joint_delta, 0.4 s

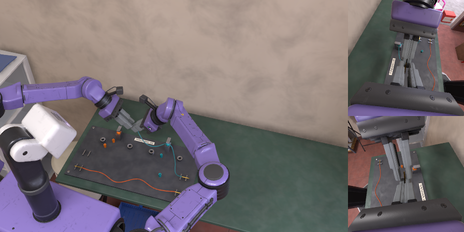R joints 95 28 81 77 116 68 -81, 565 16 146, -8 70 -71, 99 12 1, 2. L joints 106 41 71 92 121 55 -65, 562 41 165, 9 -71 -70, -99 -12 0, 15. Torso joints 640. Base. Camera -242 -426 1196, 65 23 -73, 37 -93 4

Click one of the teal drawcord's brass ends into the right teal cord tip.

R501501500503499497502498 L506506501502501510498499 B500500500
